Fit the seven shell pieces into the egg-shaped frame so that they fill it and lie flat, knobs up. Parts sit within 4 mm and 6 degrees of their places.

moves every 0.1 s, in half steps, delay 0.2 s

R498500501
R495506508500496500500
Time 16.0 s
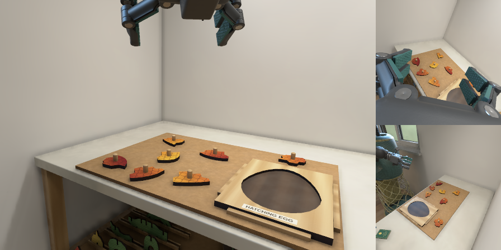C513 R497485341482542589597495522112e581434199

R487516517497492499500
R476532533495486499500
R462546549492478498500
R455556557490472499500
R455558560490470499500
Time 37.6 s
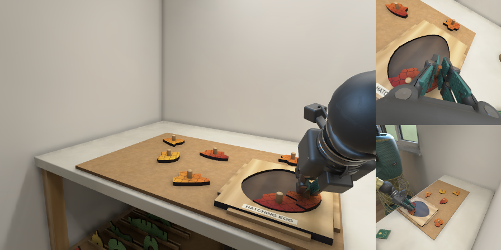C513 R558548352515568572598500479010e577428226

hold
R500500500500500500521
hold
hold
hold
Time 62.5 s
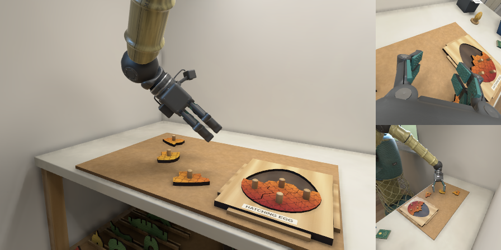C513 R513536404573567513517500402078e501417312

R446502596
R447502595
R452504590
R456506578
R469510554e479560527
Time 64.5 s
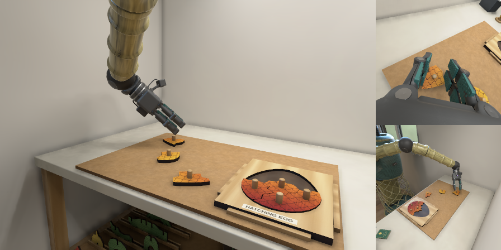C513 R491545443573567513517500402041e483453333

R497512499
R499504498
hold
R500500500
R500500500500500500468
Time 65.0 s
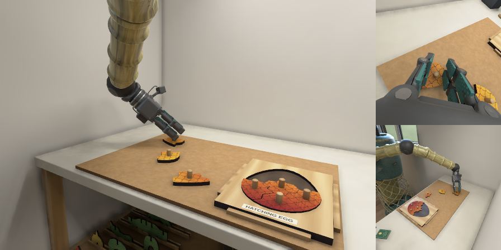C513 R491549443573567513517500402032e482456334

hold
hold
hold
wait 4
R500480500500498500500
R502462496500494500500
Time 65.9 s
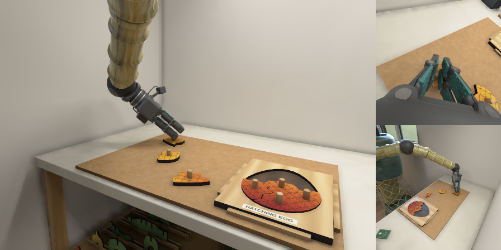C513 R491550443573567513517500402010e482457334

R512452488502484499500
R521454480501472497500
R527464475501466497500
R528476474502464496500
R527486475502462496500
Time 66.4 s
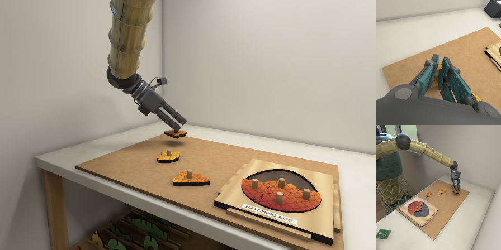C513 R493541441572566522529500404010e487445329

R527488475501462497500
R527490472501464497500e541444459
R527492472502464496500
R527492472502464496500
R527494472502464499500
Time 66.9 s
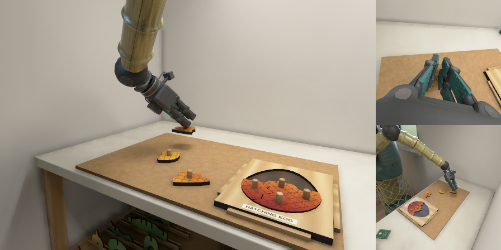C513 R501537434562563547560500420010e499427318

R529494471502462499500
R531494470502462499500
R531494470502464499500
R530496468502464499500
R531498467503462501500
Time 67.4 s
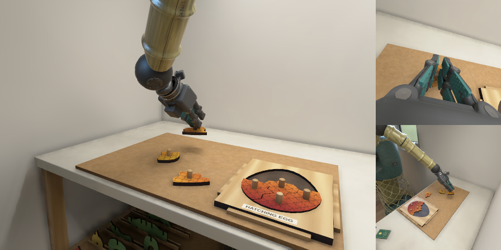C513 R509535426544560567584500445010e515418306

R531496467503462501500e595508436
R533496466503462501500e592514433
R533496466502462499500
R535498465502462499500
R537498464503464501500
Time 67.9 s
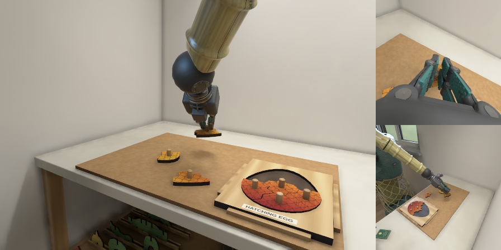C513 R517534417519558579597500477010e538418290

R538498463501462502500
R538496463500462500500
R539496460500462500500
R541498459500464500500
R542498458500462500500
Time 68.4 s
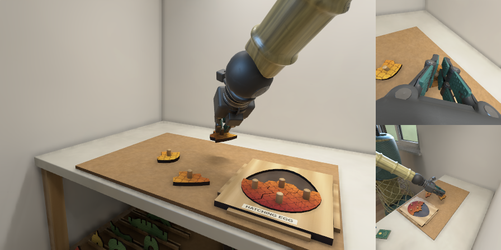C513 R526533407491558581599500511010e561427270

R544500457498462501500
R546500456498464501500
R545498454497464499500
R548498452496464498500e530532456
R549500449496464498500e526532461
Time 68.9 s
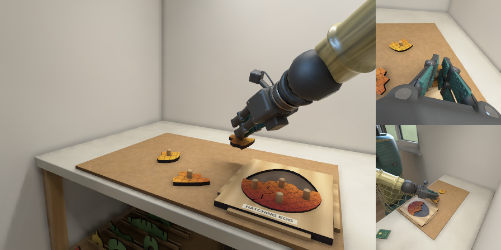C513 R537533395464558573590500544010e575438252

R552504447496464498500
R554504446495464496500
R555506444494464494500
R556512443494466494500
R552526450494470494500
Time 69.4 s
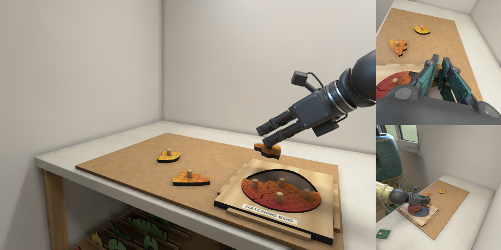C513 R550534381444562555570500571010e582445241

R543538460494476494500e508524502
R526540477
R509532492499496498500
R500516500
hold
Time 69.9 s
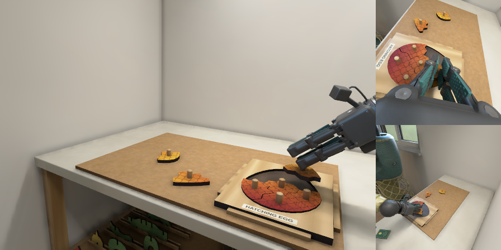C513 R563541368436567538551501586010e584450239

hold
R498498501
hold
hold
hold
hold
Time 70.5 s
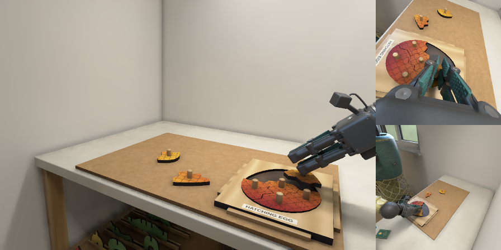C513 R563544368436567538551500586010e584451240

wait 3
R497500499
R497506499
R498508501
R498506501
R498504501
R497504499
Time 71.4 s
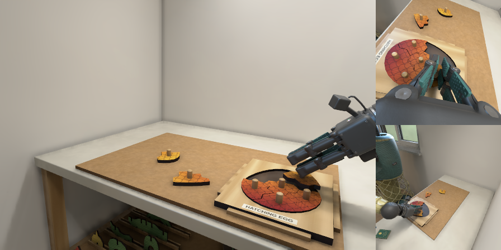C513 R563545368436567538551500586010e584451241

R497504499
R497502499502498499500
R496500500
R496500500
R496500500
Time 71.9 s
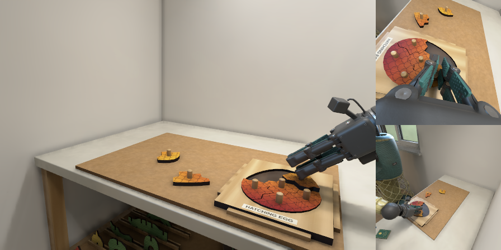C513 R562546368436567538550499587010e584452241

R497502499
R499504498
R499504498
R499504498500502500500
R501502497
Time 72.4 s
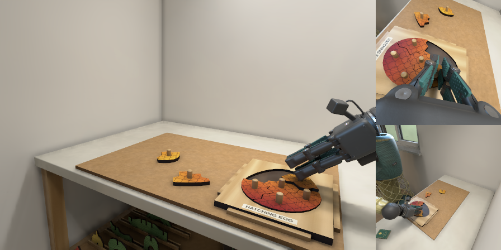C513 R562547368436567538550499587010e584452241

R501502497500502500500
R499504498
hold
R498502501
R498498501
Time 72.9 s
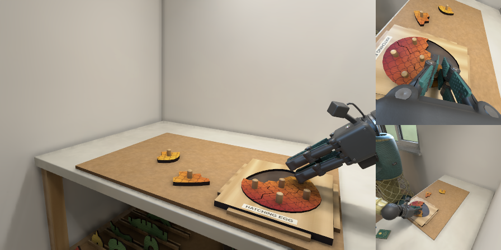C513 R562548368436567538551500586010e585453240

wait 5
R500500500
R500500500500500500521
hold
hold
R497500499
hold
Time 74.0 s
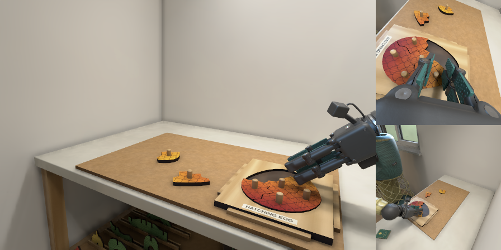C513 R562548368436567538551500586032e585453240

hold
hold
R498482501
R494464501
R467452504499502498500
R440450506499504498500
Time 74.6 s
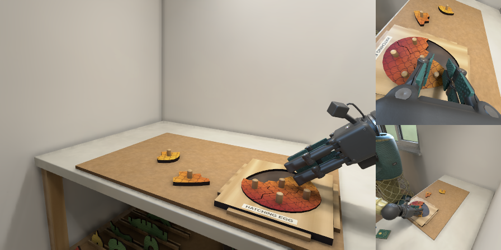C513 R562547368436567538551500586032e585452240

R418462507499506498500
R407476509499506498540e485464507
R404488511497506499540e485470514
R404494511498506501540
R403496509500504500531
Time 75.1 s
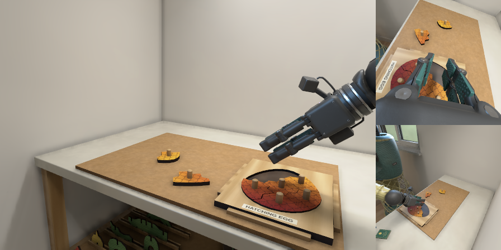C513 R546537369439568541555499584032e581441240

R403496509500504500500
R405498508500504500500
R406502507499504498500
R412504509500504500500e476480538
R421504508e482490532
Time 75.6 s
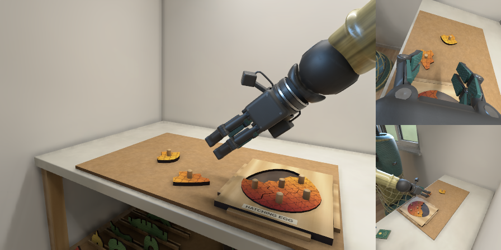C513 R520536372441568543559500581079e575433247

R447510504500502500500e488498526
R472512503
R488508500
hold
hold
